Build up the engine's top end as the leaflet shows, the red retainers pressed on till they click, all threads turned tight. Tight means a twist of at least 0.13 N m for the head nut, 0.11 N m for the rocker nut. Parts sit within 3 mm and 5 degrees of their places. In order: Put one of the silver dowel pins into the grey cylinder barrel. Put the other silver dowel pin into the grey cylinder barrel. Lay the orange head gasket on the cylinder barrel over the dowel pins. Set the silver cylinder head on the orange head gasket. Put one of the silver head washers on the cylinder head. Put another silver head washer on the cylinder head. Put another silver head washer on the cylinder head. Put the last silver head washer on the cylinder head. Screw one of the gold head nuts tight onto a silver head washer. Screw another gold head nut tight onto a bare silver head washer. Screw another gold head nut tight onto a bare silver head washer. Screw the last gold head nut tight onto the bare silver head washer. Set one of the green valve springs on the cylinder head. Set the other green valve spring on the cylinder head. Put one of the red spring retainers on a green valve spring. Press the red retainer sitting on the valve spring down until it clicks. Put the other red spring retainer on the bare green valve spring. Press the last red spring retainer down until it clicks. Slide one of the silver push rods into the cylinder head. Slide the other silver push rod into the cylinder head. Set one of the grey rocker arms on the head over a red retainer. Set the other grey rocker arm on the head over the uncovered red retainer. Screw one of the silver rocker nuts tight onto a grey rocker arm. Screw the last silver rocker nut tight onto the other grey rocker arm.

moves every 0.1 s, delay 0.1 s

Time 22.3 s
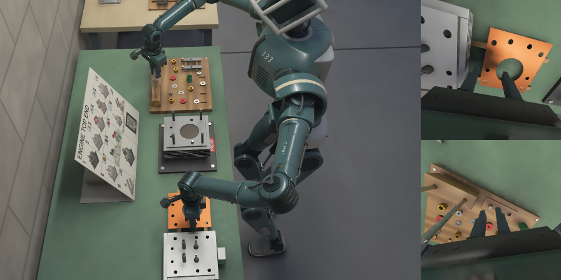C552 R450833603500600499432501574022e508758646 L490839435500600500494500600049e549748405

R500504500
R500510500501499499500
R500515500
R500517500
R501514500
R501511500
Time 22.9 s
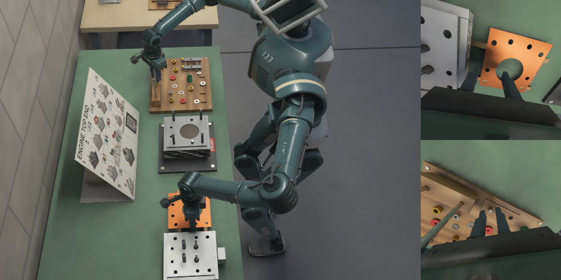C552 R450839603501600499432501573022e507761644 L490839435500600500494500600049e549748405

R500507500
hold
hold
R500500500500500500493
hold
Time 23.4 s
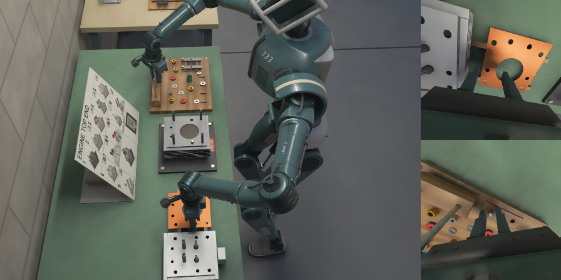C552 R450842603501600499432501573020e507762644 L490839435500600500494500600049e549748405

hold
R500500500500500500494
hold
R500500500500500500497
hold
R500500500500500500497
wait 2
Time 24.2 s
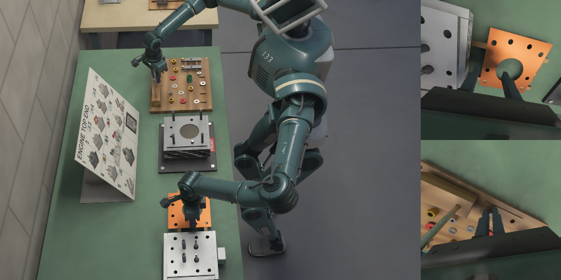C552 R450842603501600499432501573009e507762644 L490839435500600500494500600049e549748405

R500490500
R500479499500501500500
R500466498500503500500
R502457497500506500500e502480507
R504448493500509500500
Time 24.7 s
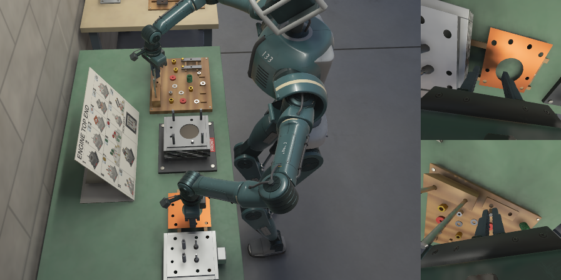C552 R451829602500600499435501576009e508756646 L490839435500600500494500600049e549748405

R508443487500511499500
R512445479500511499500
R515448472500511500500
R520457464500511500500e492481492 Le500500499
R524466457500511500500
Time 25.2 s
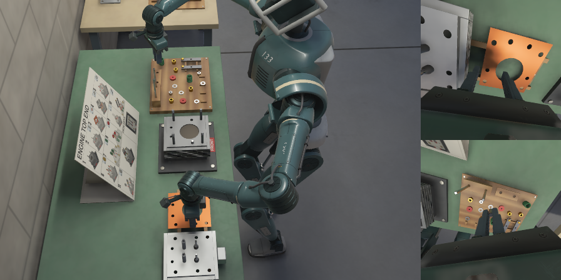C552 R458800589500600499452501588009e507746646 L490839435500600500494500600049e549748405

R527478452500511499500
R529487448500511499500
R530497447500511500500
R530505447499511500500e481497469
R530514448499512500500
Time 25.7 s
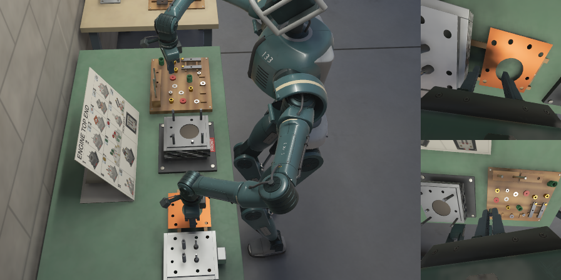C552 R473795562501600500470500595009e497742632 L490839435500600500494500600049e549748405

R529520450499512500500
R527527453500511500500
R524530457500510500500
R519532466499509500500
R514531476499508500500
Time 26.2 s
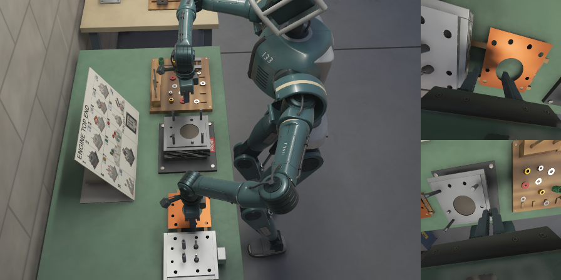C552 R487809538501600500490500599009e489749613 L490839435500600500494500600049e549748405

R509527486
R504520493500502500500
R501512497
R500504499e500500500
Re500497502
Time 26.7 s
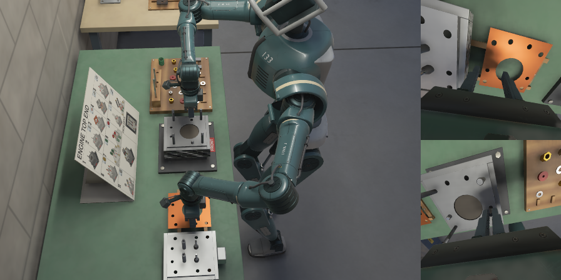C552 R489818534501600500495500600009e489754608 L490839435500600500494500600049e549748405

hold
R500501500
R500504500499500500500
R501508500
R501508501
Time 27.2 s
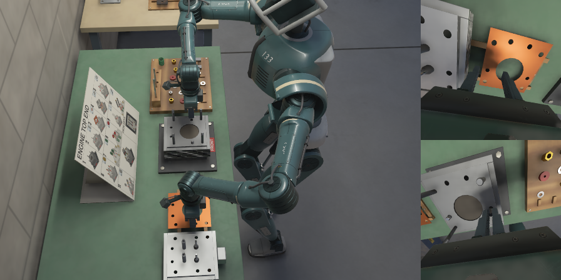C552 R490820534501600499495501600009e489755609 L490839435500600500494500600049e549748405

R500507500
R500506500
R500506500
R500507500
R500506500
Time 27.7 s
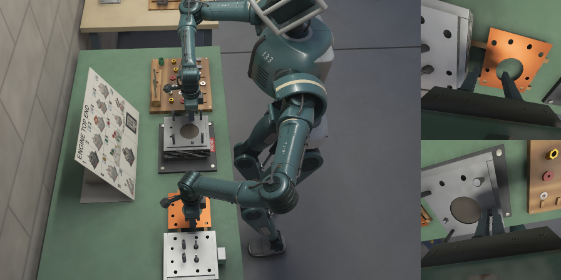C552 R490823534501600499495501600009e489757609 L490839435500600500494500600049e549748405

R500504500
R500501500
hold
hold
R500500500500500500513
hold
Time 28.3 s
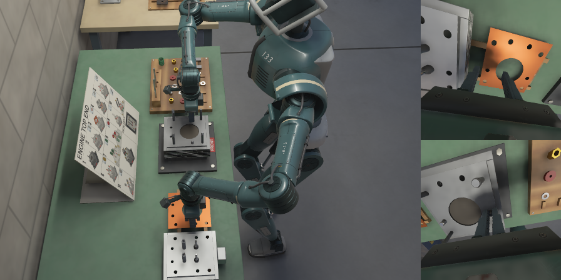C552 R490824534501600499495501600014e489758608 L490839435500600500494500600049e549748405

hold
hold
R500495500 L500503500
R500487500 L500508499
R501483509500500500510 L501513498
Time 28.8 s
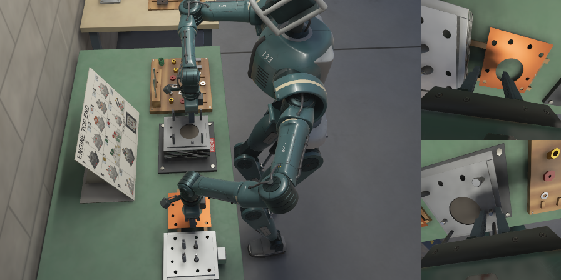C552 R490822534501600499495501600022e489756609 L490840435500600500494500600049e548748405

R504486525 L501515497
R506493540e510491538 L500513499499500500500
R507500551e517494550 L500509500
R508507557e524499554 L500506500500500500494
R508512559e530501555
